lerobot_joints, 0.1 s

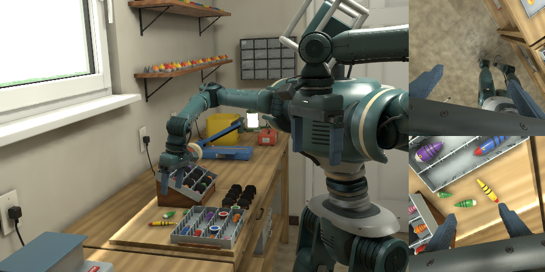R joints 101 64 -111 113 -100 76 105, 442 -310 142, 15 -9 -99, 80 59 7, 72. L joints -5 127 31 122 -47 88 -137, 314 274 375, 0 0 -100, 0 -100 0, 110. Torso joints 492. Base. Camera 831 946 603, -37 -90 -22, -92 39 -5
{"right_j1.pos": 101.1, "right_j2.pos": 63.8, "right_j3.pos": -111.1, "right_j4.pos": 113.3, "right_j5.pos": -99.9, "right_j6.pos": 76.0, "right_j7.pos": 104.6, "right_grip.pos": 65, "left_j1.pos": -5.3, "left_j2.pos": 127.3, "left_j3.pos": 31.1, "left_j4.pos": 121.8, "left_j5.pos": -46.6, "left_j6.pos": 87.8, "left_j7.pos": -136.7, "left_grip.pos": 100, "t1.pos": 492.3, "forward.pos": 0.0, "left.pos": 0.0, "turn_left.pos": 0.0}

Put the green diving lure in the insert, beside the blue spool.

{"right_j1.pos": 103.2, "right_j2.pos": 65.3, "right_j3.pos": -114.1, "right_j4.pos": 111.9, "right_j5.pos": -103.5, "right_j6.pos": 80.0, "right_j7.pos": 107.0, "right_grip.pos": 65, "left_j1.pos": -5.2, "left_j2.pos": 127.4, "left_j3.pos": 31.2, "left_j4.pos": 121.5, "left_j5.pos": -46.4, "left_j6.pos": 88.1, "left_j7.pos": -136.9, "left_grip.pos": 100, "t1.pos": 490.3, "forward.pos": 0.1, "left.pos": 0.1, "turn_left.pos": 0.0}
